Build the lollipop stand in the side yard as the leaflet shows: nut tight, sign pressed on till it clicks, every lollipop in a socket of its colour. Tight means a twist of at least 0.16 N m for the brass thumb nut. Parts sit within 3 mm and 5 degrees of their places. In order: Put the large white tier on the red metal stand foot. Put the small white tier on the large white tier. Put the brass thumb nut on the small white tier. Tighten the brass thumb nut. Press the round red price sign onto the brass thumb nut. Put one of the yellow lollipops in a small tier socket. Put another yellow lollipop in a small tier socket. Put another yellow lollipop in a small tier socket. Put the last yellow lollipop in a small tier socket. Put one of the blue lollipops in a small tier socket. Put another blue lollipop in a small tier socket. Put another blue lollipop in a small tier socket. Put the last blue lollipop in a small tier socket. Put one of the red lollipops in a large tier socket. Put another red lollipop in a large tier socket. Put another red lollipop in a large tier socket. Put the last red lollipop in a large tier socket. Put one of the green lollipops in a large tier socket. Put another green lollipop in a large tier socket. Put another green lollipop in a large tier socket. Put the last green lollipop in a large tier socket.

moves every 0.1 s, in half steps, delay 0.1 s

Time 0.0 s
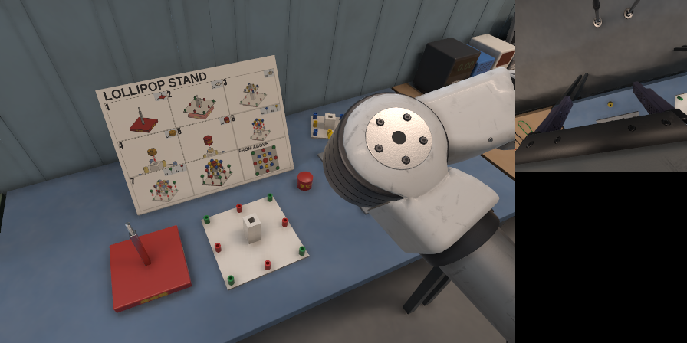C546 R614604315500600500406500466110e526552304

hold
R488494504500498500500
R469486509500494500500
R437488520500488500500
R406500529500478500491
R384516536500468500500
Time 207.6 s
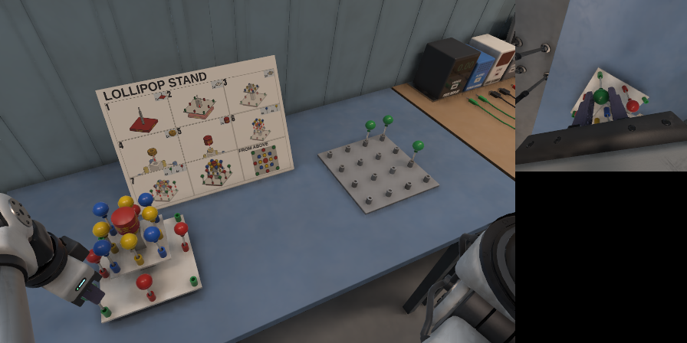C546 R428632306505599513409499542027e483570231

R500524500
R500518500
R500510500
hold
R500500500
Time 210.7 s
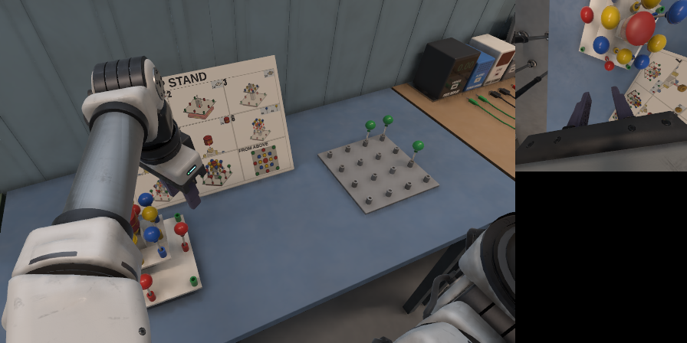C546 R469609339509599512420500560038e481553245

R608512586502524499504e474506585
R609512583502524499500e481498595
R609510583500524497500e486496601
R609510583500526497500e492498609
R607512584502526499500e499500614
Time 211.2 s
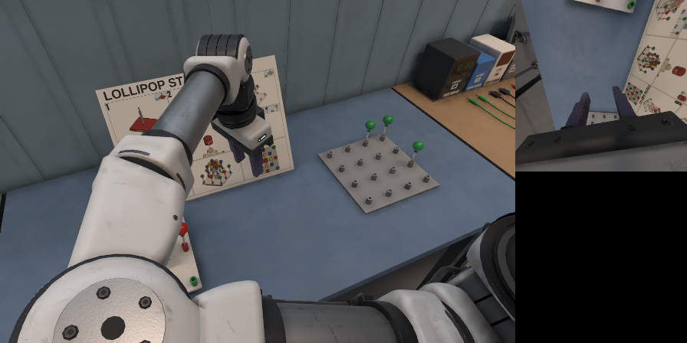C546 R496611361512599510434500575042e475554267

R607512584502526499500e507500618
R607512584502524499503e515502622
R609514583502524499500e523506623
R609516583502524499500e532508621
R609516583502522499500e542512621
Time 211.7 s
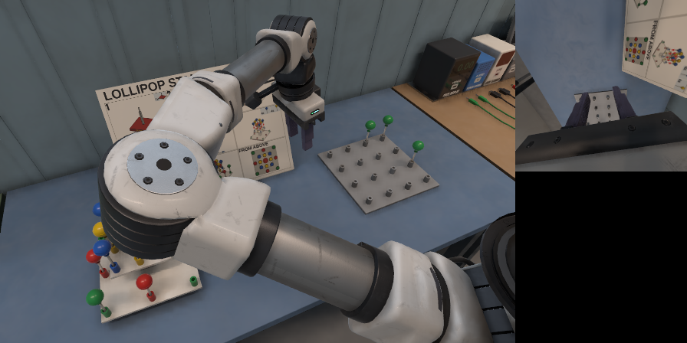C546 R520614381515599507450501587042e477554298

R607518584502520499500e550516618
R606520583502520499500e557518615
R606522583502518499500e565524612
R606524583502516499500e573526606
R605530581502514499500
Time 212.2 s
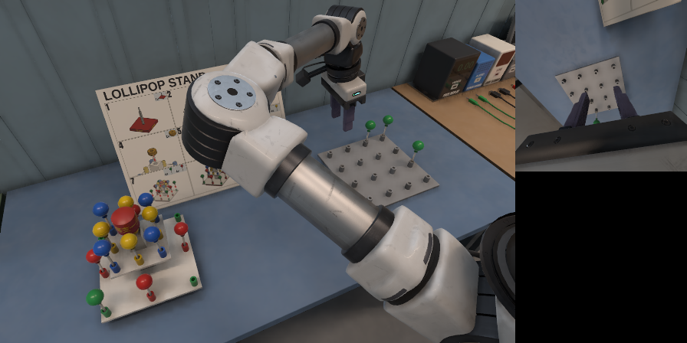C546 R549619405517598504469501595045e490558328

R599536578502512499500
R589542571502510499500
R566546553
R541544534503504500500
R515528516
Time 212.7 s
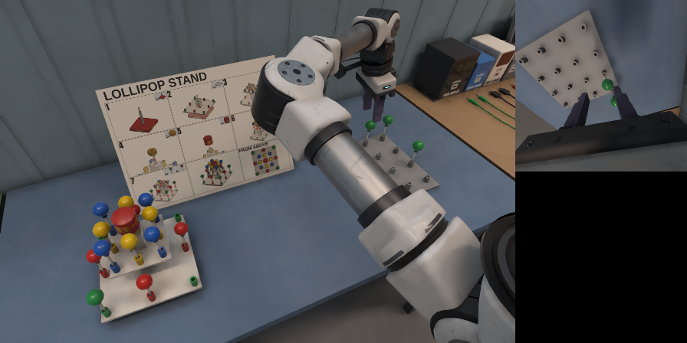C546 R573629423518598502479502598045e509566350

R502510506
hold
hold
R500518500500500500497
R500536500500500500495
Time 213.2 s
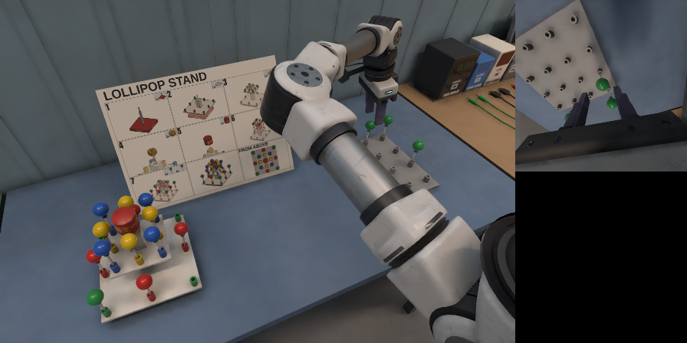C546 R575633425518598503480501598045e511568352

R500546500
R500540500
R500524500
R500510500
hold
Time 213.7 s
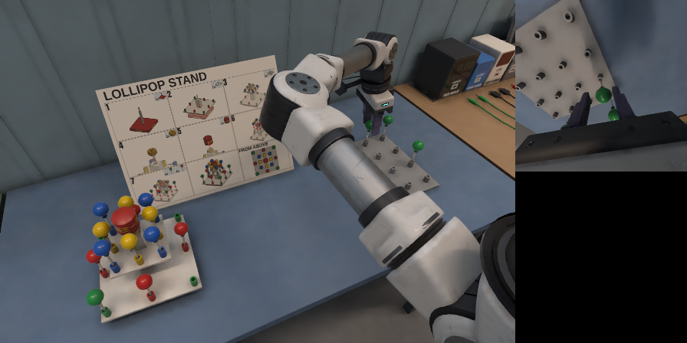C546 R575642425518598503480501598040e511572353

R500500500500500500483
hold
hold
hold
hold
hold
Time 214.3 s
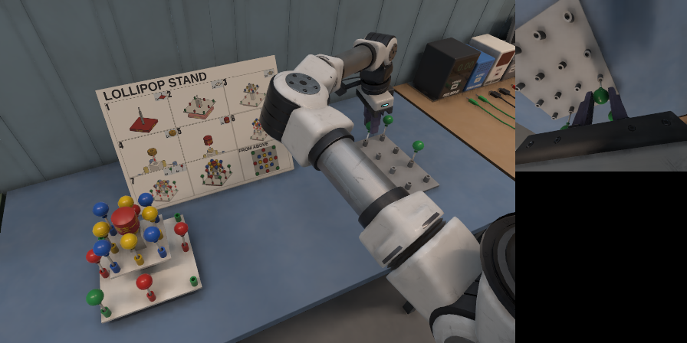C546 R575642425518598503480501598027e511573353

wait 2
R500476500
R496454498
R473446488
R445454474498502501500
R414458460497504500500
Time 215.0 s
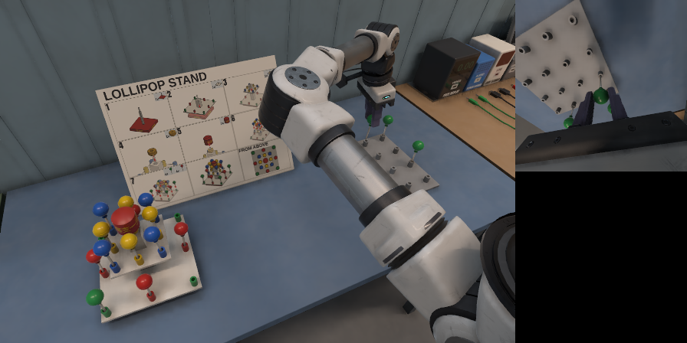C546 R574636425518598503480501598026e510569351

R394462450499508498500
R382466444499510498500
R380472441498510501500e424494420
R381474442498512501500e431494416
R381474442498514501500e439496416
